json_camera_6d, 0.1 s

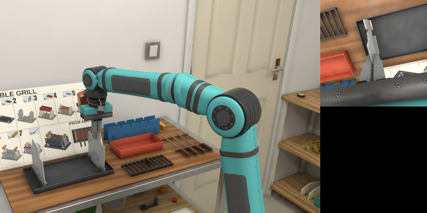R -243 108 1385, -7 94 34, -84 13 -53, 3. Camera 742, 6 -94 -35
{"arm": {"position": [-0.243, 0.108, 1.385], "rotation": [0.536, 0.319, -0.782, -0.841, 0.127, -0.525], "gripper": 0.003}}

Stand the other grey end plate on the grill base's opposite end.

{"arm": {"position": [-0.243, 0.112, 1.386], "rotation": [0.536, 0.318, -0.782, -0.842, 0.131, -0.523], "gripper": 0.000}}
